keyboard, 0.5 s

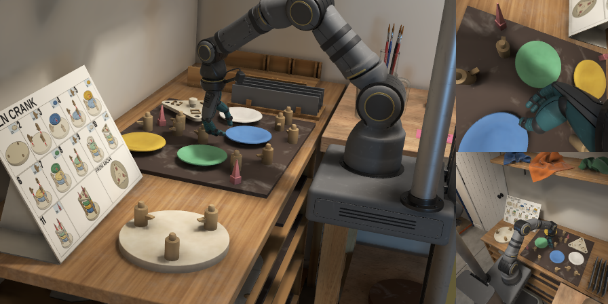R 33 658 1743, 54 76 36, -62 65 -44, 20, tips 13 23 104, 18 55 105, 3 56 106. Base. Camera 1589, 2 39 92, 100 -6 0

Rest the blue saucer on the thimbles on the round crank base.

> f3 w6
